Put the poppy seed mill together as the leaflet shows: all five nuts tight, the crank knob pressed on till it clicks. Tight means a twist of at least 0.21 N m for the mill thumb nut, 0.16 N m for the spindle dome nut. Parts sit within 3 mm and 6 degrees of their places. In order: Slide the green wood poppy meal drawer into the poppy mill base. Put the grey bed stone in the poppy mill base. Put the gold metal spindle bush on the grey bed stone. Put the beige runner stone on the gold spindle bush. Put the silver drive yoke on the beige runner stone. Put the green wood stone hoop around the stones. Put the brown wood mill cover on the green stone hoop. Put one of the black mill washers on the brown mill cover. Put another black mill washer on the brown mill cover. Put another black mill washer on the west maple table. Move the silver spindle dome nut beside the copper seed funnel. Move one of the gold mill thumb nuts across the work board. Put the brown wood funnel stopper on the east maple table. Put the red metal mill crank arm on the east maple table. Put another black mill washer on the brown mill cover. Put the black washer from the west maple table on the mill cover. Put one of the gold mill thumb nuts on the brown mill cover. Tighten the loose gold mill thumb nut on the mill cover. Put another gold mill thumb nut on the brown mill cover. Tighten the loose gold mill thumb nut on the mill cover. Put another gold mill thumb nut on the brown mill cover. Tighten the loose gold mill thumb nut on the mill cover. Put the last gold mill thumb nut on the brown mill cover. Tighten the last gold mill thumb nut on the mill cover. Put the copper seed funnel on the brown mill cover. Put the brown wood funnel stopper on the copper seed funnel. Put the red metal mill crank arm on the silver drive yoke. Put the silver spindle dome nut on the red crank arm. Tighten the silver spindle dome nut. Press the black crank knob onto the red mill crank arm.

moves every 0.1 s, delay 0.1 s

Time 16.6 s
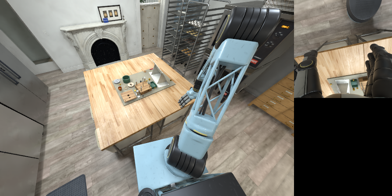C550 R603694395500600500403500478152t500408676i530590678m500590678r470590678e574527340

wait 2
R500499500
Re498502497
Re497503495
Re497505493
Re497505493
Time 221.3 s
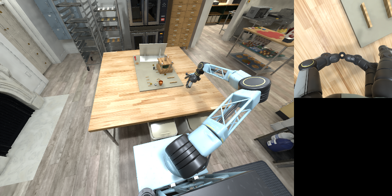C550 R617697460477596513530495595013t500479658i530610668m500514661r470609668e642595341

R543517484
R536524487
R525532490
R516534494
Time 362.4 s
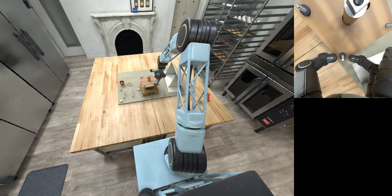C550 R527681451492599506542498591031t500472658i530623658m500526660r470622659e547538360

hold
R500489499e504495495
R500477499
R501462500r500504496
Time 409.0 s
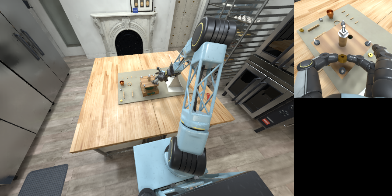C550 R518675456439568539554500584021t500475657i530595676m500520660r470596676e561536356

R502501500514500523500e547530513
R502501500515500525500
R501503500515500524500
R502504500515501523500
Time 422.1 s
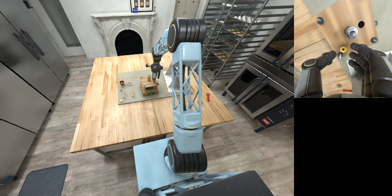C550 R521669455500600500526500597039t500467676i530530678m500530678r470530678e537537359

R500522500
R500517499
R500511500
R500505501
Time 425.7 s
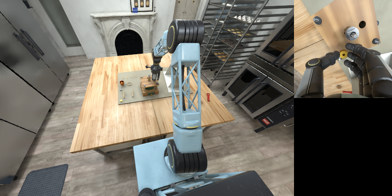C550 R521669455500600500525500597022t500479675i530515676m500524679r470514676e536537359

R503467499500474500500t500504499i500500501m500491498r500501501
R503484498500466500500i500501501
R503496499499462500500t500503499m500490497
R504498498499461500500t500503499m500492497
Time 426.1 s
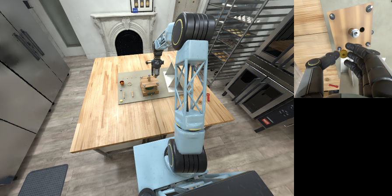C550 R521655455500600501490499600022t500478675i530515677m500523679r470515677e541532354

R504498498500462500500t500502500i500501501m500493498r500501501
R503498497500462500500t500502500
R503498498500462500500i500501500
R503499498500462500500t500502499i500501500r500501500
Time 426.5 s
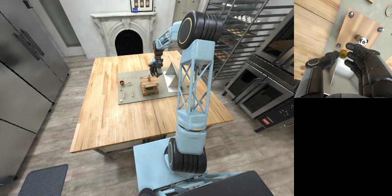C550 R523654454500600500438500578023t500476676i530516678m500522679r470516678e547532354

R504499498500461500500i500502500m500495499
R503498498500461500500t500502499m500496499r500502500e520503501
R503498498500462500500
R504499498500462500500m500494498r500501500
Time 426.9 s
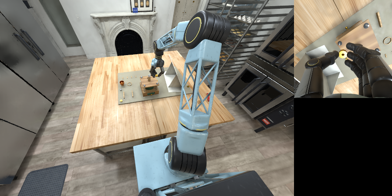C550 R524653453500600500405500532023t500476676i530518678m500522679r470517678e554533354

R503499497500462500500t500504499i500499500r500499500
R503498497500462501500t500505499m500493498
R504498498500461501500i500498500r500498500
R504498498500461500500
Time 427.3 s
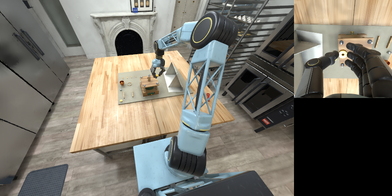C550 R525653452500600500403500476023t500476676i530518678m500522679r470518678e561534354

R503498498500462500500t500504499m500494499
R502498498500462500500t500503499i500501500m500495498r500501500
R503500498500462500500t500502499
R503504498500463500500i500502500m500496498
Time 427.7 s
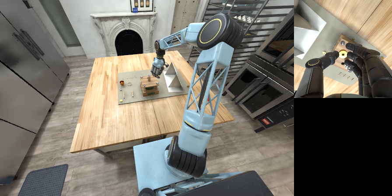C550 R527652451500600500432500427023t500476676i530516678m500522679r470516678e568536354

R503519498500469500500t500501499m500496499r500501500
R502534499500477500500t500502499m500495499
R501535500500487500500t500504499i500499500m500494499r500499500
R500526500t500507498i500498499m500493498r500498499
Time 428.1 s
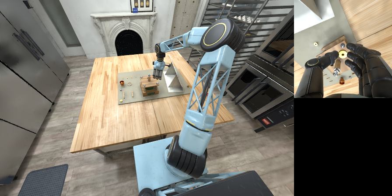C550 R528660450500600500471500404024t500475676i530518678m500522678r470518678e574541357

R500512499
R500504499
Rt500505499m500494498
Rt500504499
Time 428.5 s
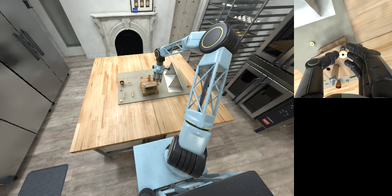C550 R528667450500600500475500403022t500476676i530517677m500522679r470516677e574544360

hold
Rt500503499r500501500
Rm500494498
Ri500501500
Rm500493498
hold
R500501500t500504499i500499501m500492498
R498506500i500499500r500499500
R497512500t500505499
R498512500t500504499m500494498
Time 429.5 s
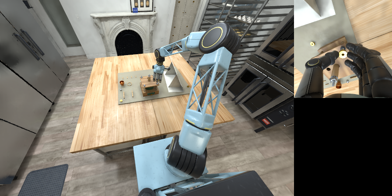C550 R527668450500600500475500403023t500476676i530517677m500522679r470517677e574544360

R499509500i500501500
R500507500t500503499m500495498r500501501
R500507500
Rt500502500i500501501
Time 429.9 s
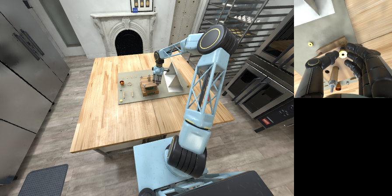C550 R527672450500600500475500403023t500476676i530517677m500522679r470516677e574546362

R500501500r500501500
Rm500496499
Rt500502499
hold
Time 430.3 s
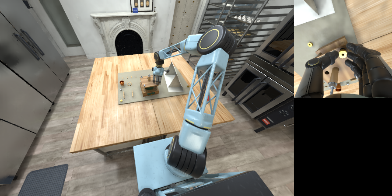C550 R527673450500600500475500403023t500475677i530518678m500522678r470518678e574547363

Ri500501500
Rm500497499
Rm500496499
Rt500503499i500499500m500495499
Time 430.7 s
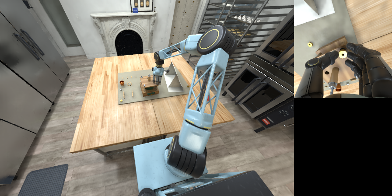C550 R527673450500600500475500403024t500475676i530519678m500522679r470518678e574546362

Rt500504499
R500500500r500499500
R500503500
R500506500t500503499e504504502
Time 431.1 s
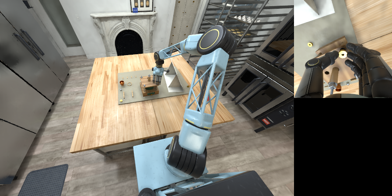C550 R527673450500600500475500403023t500475676i530518678m500522679r470518678e574547362

R500507500t500502499m500496498r500501500
R500505500i500501500m500496499
Rm500497499
R500502499m500495499
